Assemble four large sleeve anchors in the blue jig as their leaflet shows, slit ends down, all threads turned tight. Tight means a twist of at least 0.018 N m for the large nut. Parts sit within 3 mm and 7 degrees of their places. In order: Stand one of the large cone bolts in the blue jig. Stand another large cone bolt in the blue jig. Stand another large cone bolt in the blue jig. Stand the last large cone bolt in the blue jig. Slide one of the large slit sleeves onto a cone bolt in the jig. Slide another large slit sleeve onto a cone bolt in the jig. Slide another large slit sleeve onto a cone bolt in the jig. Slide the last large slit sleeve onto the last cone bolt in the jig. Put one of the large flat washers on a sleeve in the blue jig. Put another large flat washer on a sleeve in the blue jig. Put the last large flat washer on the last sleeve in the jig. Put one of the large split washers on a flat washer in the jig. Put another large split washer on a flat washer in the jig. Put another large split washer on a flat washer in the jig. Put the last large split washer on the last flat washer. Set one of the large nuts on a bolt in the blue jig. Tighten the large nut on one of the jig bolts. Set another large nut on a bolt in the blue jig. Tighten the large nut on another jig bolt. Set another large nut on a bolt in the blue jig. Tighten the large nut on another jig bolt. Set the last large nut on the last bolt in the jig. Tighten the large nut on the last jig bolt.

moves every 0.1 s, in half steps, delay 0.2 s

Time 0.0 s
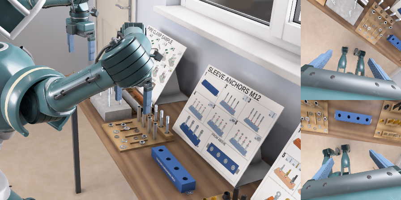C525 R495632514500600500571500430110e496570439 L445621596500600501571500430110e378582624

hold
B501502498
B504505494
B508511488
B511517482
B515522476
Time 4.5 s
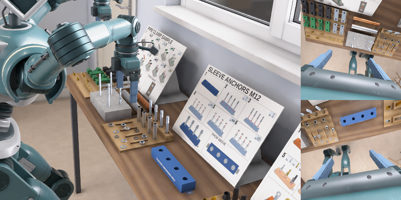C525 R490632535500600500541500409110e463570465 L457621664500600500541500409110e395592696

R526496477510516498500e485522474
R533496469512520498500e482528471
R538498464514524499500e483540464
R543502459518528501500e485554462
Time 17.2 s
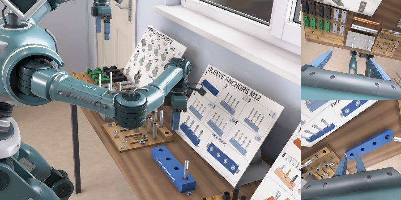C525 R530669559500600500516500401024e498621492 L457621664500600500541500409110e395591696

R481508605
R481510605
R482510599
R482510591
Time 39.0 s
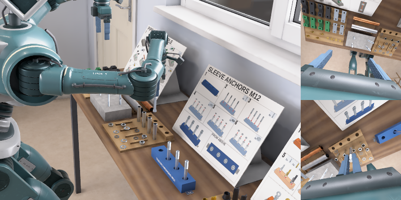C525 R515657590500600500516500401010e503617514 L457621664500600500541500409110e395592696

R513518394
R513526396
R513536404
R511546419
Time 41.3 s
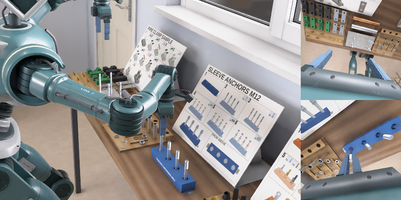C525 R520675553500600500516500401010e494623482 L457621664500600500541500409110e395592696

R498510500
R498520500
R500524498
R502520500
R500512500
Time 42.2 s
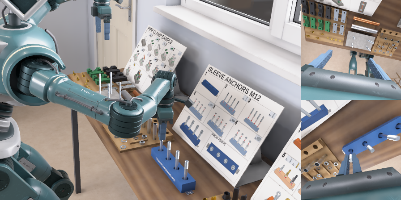C525 R520679553500600500516500401010e493625482 L457621664500600500541500409110e395592696

R500502500
hold
R500494500
R500482500
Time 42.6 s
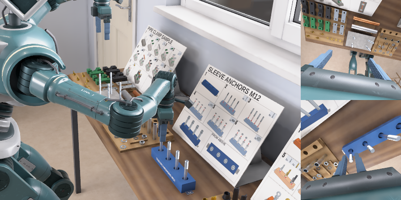C525 R520680553499600500516500401024e493625482 L457621664500600500541500409110e395592696

R500466502
R500448502
R498452521
R493474548
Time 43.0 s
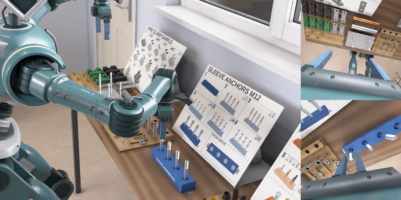C525 R520675553500600500516500401024e494623482 L457621664500600500541500409110e395592696

R487500574
R486520588
R486530588
R487534582
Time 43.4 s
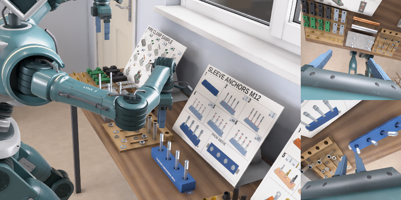C525 R518671564499600500516500401024e498624493 L457621664500600500541500409110e395592696

R490528565
R492520546
R497510525
hold
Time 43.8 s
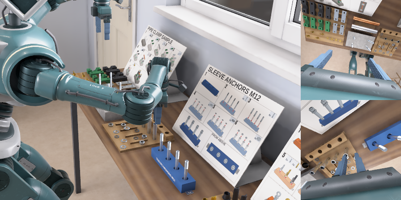C525 R515677579499600500516500401024e501627506 L457621664500600500541500409110e395592696

R500502502
hold
hold
hold
R500514498
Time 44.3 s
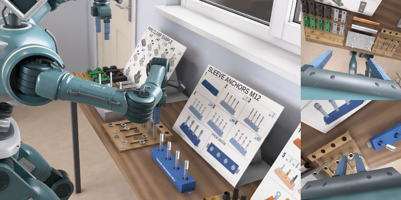C525 R515678581499600500516500401024e501627507 L457621664500600500541500409110e395592696

R498528498
R498538500
R498534500500500498500
R498522500
hold
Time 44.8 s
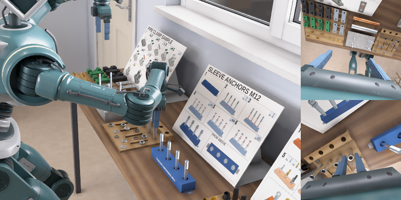C525 R515684581499600500516500401024e500630507 L457621664500600500541500409110e395592696

hold
hold
R500500500500500500476
hold
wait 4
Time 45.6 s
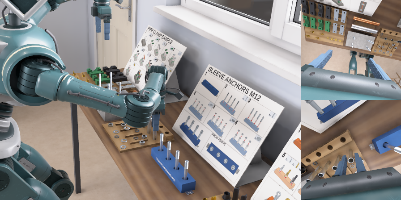C525 R514686581500600500516500401023e500630507 L457621664500600500541500409110e395592696

hold
hold
R500492500
R500480500
R500458502
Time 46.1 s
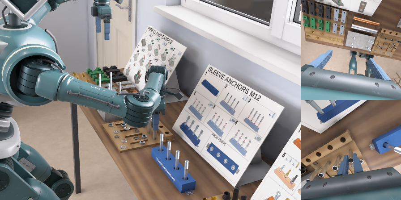C525 R514686581500600500516500401015e500630507 L457621664500600500541500409110e395592696

R500434502
R506416489
R512414465500498502500
R521426439
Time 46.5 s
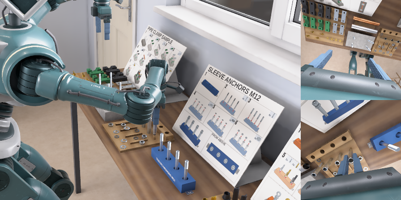C525 R515675581500600500516500401015e501625506 L457621664500600500541500409110e395592696

R528446420
R533464406
R535476402
R534484400
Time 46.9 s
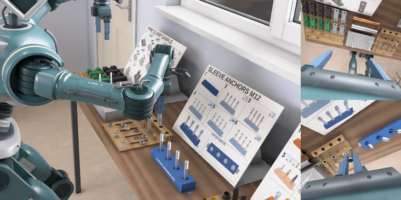C525 R520661568500600500517500401015e499619494 L457621664500600500541500409110e395592696

R534492400
R536496400500502500500
R536498398
R536502398
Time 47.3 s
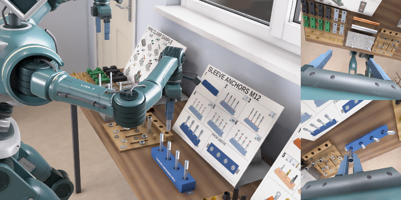C525 R527659547500600500517500401015e493618479 L457621664500600500541500409110e395592696

R536504398
R535506402
R532506409
R525506428
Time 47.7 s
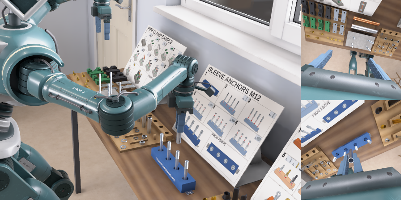C525 R535659526500600500516500401015e486617469 L457621664500600500541500409110e395592696

R517504452
R509502474
hold
R500500498
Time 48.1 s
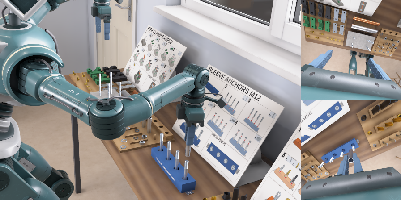C525 R540660513500600500516500401015e483617465 L457621664500600500541500409110e395592696

hold
R500500500
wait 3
R496506499
R491512496
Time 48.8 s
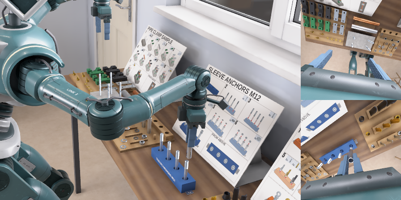C525 R541660512500600500516500401015e483617465 L457621664500600500541500409110e395592696

R491514496
R498510498
R500510500
R500510500
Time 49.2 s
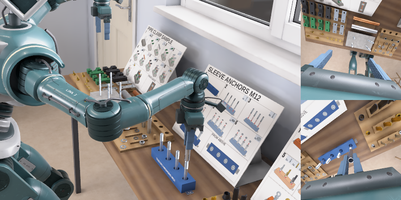C525 R539662512500600500516500401015e481617464 L457621664500600500541500409110e395592696

hold
R500502500
hold
hold
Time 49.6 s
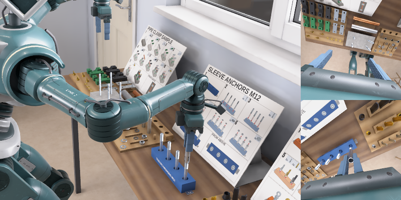C525 R539664512500600500516500401015e481618464 L457621664500600500541500409110e395592696

R500512500
R500526498
R500546498
R502560500
R502568500
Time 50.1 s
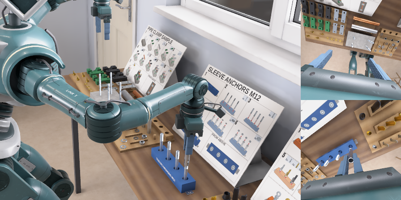C525 R539669511500600500516500401015e481619464 L457621664500600500541500409110e395592696

R500564498500500498500e498508498
R500548498
R500530500
R500528498
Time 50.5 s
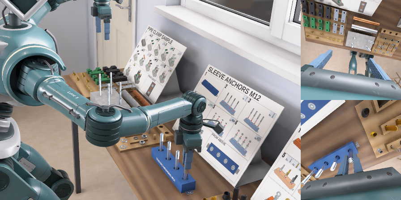C525 R539680512501600500516500401015e481621464 L457621664501600500541500409110e395592696

R498528498
hold
hold
R498514498
R498504498
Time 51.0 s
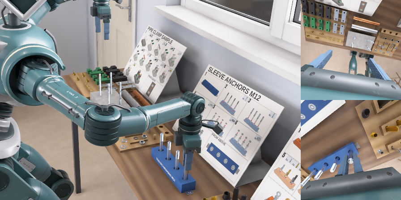C525 R540681512502600500516500401015e481621464 L457621664501600500541500409110e395592696

R496500501
R496496503
hold
hold
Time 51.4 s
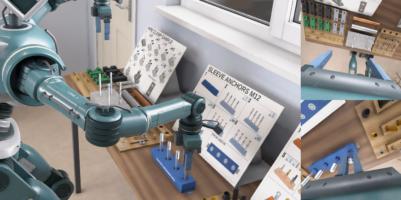C525 R539681512500600500516500401015e481621464 L457621664500600500541500409110e395592696

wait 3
R500500502
R503500504
R502502502
R502504500
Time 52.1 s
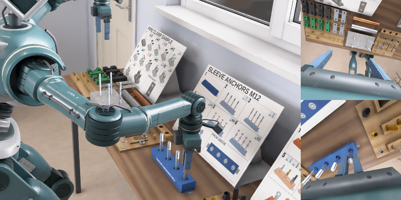C525 R539680512500600500516500401015e481621464 L457621664500600500541500409110e395592696

R500508500
R500510500
hold
R500502500
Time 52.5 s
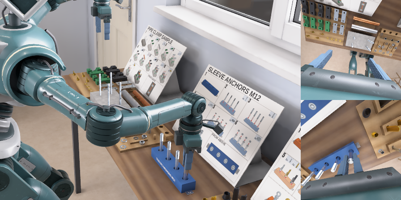C525 R540681512500600500516500401015e481621464 L457621664500600500541500409110e395592696

hold
hold
R500506500
R500514500
R500514500
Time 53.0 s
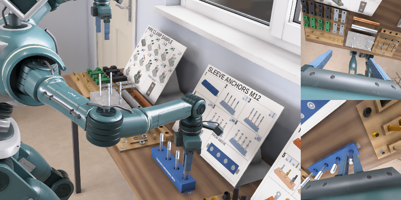C525 R540682512500600500516500401015e481621464 L457621664500600500541500409110e395592696

R500510500
hold
hold
hold
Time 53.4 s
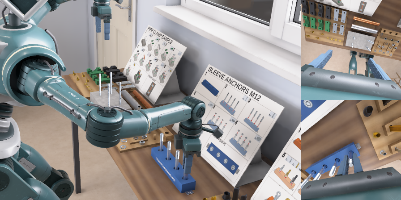C525 R540684512500600500516500401015e481622465 L457621664500600500541500409110e395592696

R500502500500500500510
hold
hold
hold
R500492500
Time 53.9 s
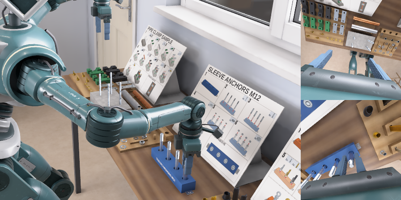C525 R540685512500600500516500401025e481622465 L457621664500600500541500409110e395592696

R500478500
R500454502
R500428502
R499422504
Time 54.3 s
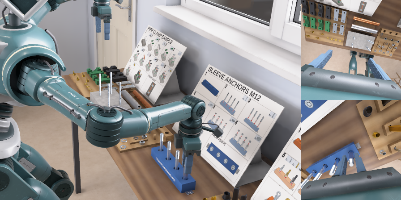C525 R540682512500600500516500401025e481621464 L457621664500600500541500409110e395592696

R494434513500500502500
R487460537
R476484570
R469500595
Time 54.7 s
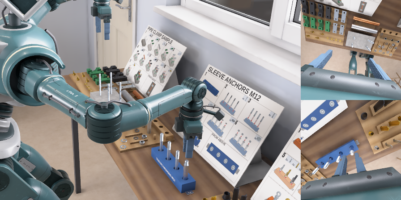C525 R539667514500600500516500401025e482618465 L457621664500600500541500409110e395592696

R465508604
R463512607e535504546
R463516607
R463516607
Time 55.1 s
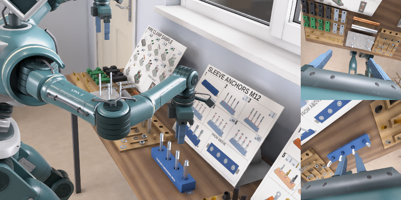C525 R532667533500600500516500401025e489620474 L457621664500600500541500409110e395592696

R463518607
R463518607
R463520605500500500500
R463520605
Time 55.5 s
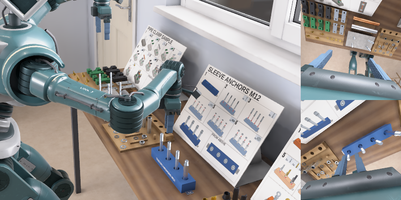C525 R523670556500600500516500401025e496623488 L457621664500600500541500409110e395592696

R463522607
R465522604
R465520598
R472516580
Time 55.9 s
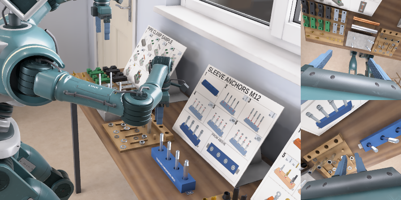C525 R515675577500600500516500401025e501626506 L457621664500600500541500409110e395592696

R480512557
R489508530
hold
R500500502
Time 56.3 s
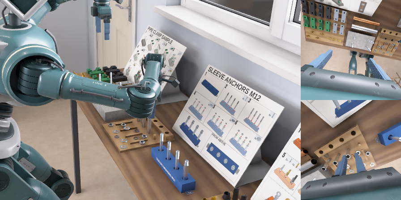C525 R510678592500600500516500401025e502628518 L457621664500600500541500409110e395592696

hold
hold
hold
R498514500
R498530500
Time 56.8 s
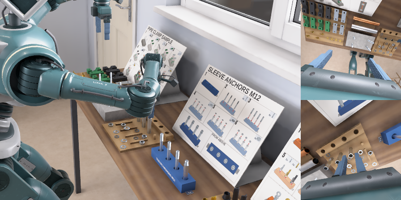C525 R509678593500600500516500401025e502628518 L457621664500600500541500409110e395592696

R498538500
R500534500
R500522500
R500508500
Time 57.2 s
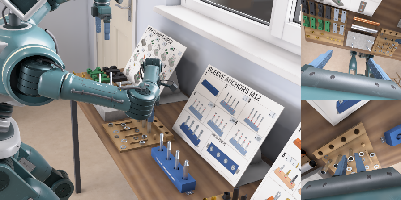C525 R509684593499600500516500401025e501631518 L457621664500600500541500409110e395592696

hold
hold
R500500500500500498475
hold
hold
